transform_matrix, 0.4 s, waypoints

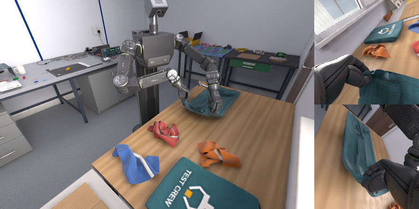R 456 -24 905, 10 -12 -99, 35 93 -8, 3, tips 14 35 103, 18 51 105, 4 51 105, -11 47 102, -23 47 92. L 640 34 906, 0 -19 -98, -96 27 -5, 1, tips 14 -36 103, 17 -50 106, 4 -49 105, -11 -43 102, -23 -45 92. Base. Camera 1101 -588 1412, -73 42 -54, 51 86 -3
right matrix: -0.932 0.348 0.103 0.456 0.336 0.934 -0.121 -0.024 -0.139 -0.078 -0.987 0.905; gripper: 0.003; thumb: 0.014 0.035 0.103; index: 0.018 0.051 0.105; middle: 0.004 0.051 0.105; ring: -0.011 0.047 0.102; little: -0.023 0.047 0.092
left matrix: -0.272 -0.962 -0.004 0.640 -0.944 0.267 -0.192 0.034 0.185 -0.048 -0.981 0.906; gripper: 0.001; thumb: 0.014 -0.036 0.103; index: 0.017 -0.050 0.106; middle: 0.004 -0.049 0.105; ring: -0.011 -0.043 0.102; little: -0.023 -0.045 0.092
base: 0.000 0.000 0.000

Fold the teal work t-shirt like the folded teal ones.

right matrix: -0.925 0.354 0.140 0.441 0.317 0.920 -0.231 0.017 -0.210 -0.169 -0.963 0.956; gripper: 0.000; thumb: 0.015 0.049 0.096; index: 0.017 0.040 0.101; middle: 0.003 0.047 0.103; ring: -0.011 0.046 0.102
left matrix: -0.290 -0.956 0.037 0.626 -0.912 0.264 -0.314 0.075 0.291 -0.125 -0.949 0.956; gripper: 0.000; thumb: 0.015 -0.051 0.096; index: 0.017 -0.038 0.101; middle: 0.004 -0.043 0.102; ring: -0.010 -0.043 0.102
